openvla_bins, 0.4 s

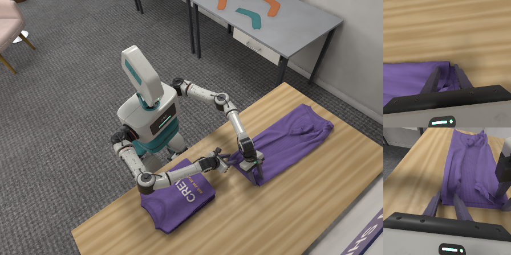R 234 183 1432, 65 -3 76, 61 62 -50, 42. L 364 291 1344, 35 79 50, -79 53 -29, 46. Base. Camera 2097, -8 -57 -82

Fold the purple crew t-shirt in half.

128 130 131 128 128 128 84 128 130 131 128 128 128 92 128 128 128
